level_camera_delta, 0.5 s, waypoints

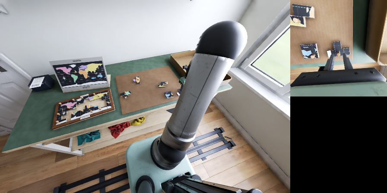R 302 575 496, 0 100 0, 95 0 30, 28. Base. Camera 631, 0 80 59, 100 0 0

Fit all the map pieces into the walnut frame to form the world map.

R499523500 B500500500
